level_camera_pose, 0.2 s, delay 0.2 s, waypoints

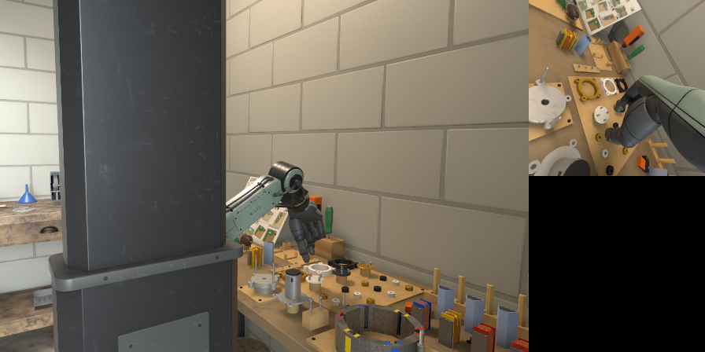R 129 307 1010, 21 98 -5, 35 -3 93, 25, tips 20 25 148, 20 87 150, 8 52 89, -13 48 79. Base. Camera 431, 0 9 100, 100 -1 0
R532577502521598495535497593025t500500500i500500500m500500500r500500500 B500500500

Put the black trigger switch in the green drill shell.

R557579494524597495533497594025i500499500 B499500500
